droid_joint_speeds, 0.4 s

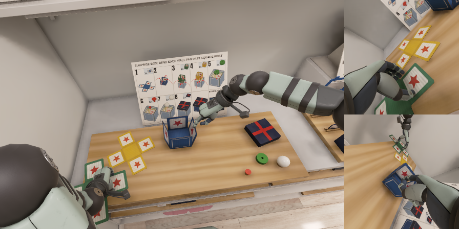R joints 113 19 60 74 34 -43 -103, 553 -26 130, 1 -1 -100, 0 100 -1, 0, tips 28 65 80, 24 92 102, 4 34 54, -8 31 50. L joints 145 18 -35 137 -27 30 -32, 394 364 53, 4 0 -100, -98 -19 -4, 47, tips 13 -10 105, 17 -69 105, 3 -69 105, -10 -69 102. Torso joints 687. Base. Camera 165 133 715, 61 -4 -79, -12 -99 -5

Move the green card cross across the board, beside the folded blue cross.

[0.00, 0.00, 0.00, 0.00, 0.00, 0.00, 0.00, 1.00, 0.000, 0.000, 0.000, 0.000, 0.000, 0.000, 0.000, 0.000, 0.000, 0.000, 0.000, 0.000, 0.00, 0.00, 0.00, 0.00, 0.00, 0.00, 0.00, 0.03, 0.000, 0.035, -0.002, 0.000, -0.028, 0.000, 0.000, -0.037, 0.000, 0.000, -0.036, 0.000, 0.000, 0.000, 0.000, 0.000]
